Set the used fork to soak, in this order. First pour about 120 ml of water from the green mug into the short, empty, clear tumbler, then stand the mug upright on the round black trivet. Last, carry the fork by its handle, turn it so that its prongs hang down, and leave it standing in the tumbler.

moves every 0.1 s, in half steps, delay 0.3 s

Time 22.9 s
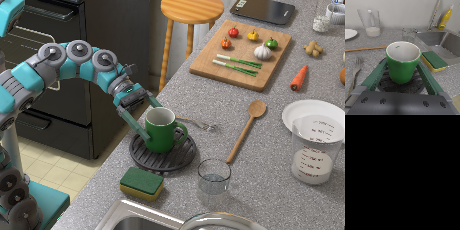C538 R496739542567538436430500428080e400718552

R471474529
R480484518
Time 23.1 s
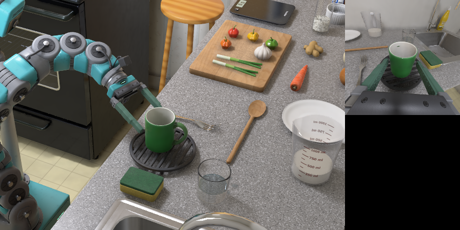C538 R490734547567538436430500428080e393714559

R491492507
R497496501
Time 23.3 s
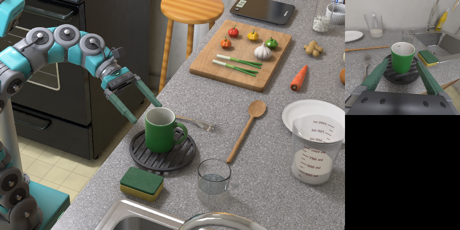C538 R487732551567538436430500428080e391712561

hold
hold
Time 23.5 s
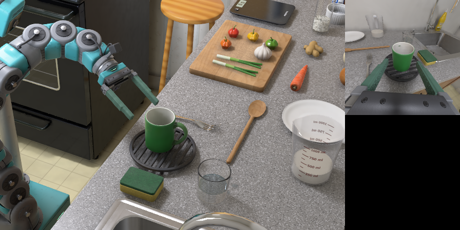C538 R485730552567538436430500428080e389711563

hold
hold
